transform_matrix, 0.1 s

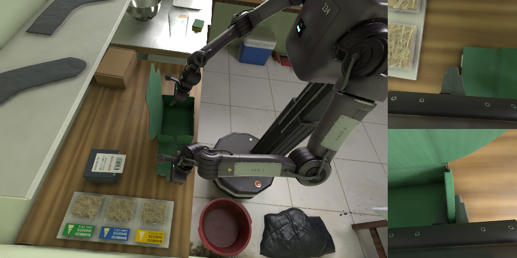R 572 -46 30, 42 -1 -91, -1 -100 1, 9. L 555 358 49, 38 9 -92, 0 -100 -10, 0. Base. Camera 527 607 824, -8 -53 -85, -100 -1 10
right matrix: 0.907 -0.005 0.421 0.572 -0.002 -1.000 -0.008 -0.046 0.421 0.006 -0.907 0.030; gripper: 0.009
left matrix: 0.926 -0.001 0.377 0.555 -0.038 -0.995 0.089 0.358 0.375 -0.097 -0.922 0.049; gripper: 0.000
base: 0.000 0.000 0.000

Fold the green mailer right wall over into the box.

right matrix: 0.907 -0.005 0.421 0.572 -0.004 -1.000 -0.003 -0.046 0.421 0.001 -0.907 0.030; gripper: 0.006
left matrix: 0.926 -0.002 0.377 0.555 -0.040 -0.995 0.093 0.360 0.375 -0.102 -0.921 0.047; gripper: 0.002
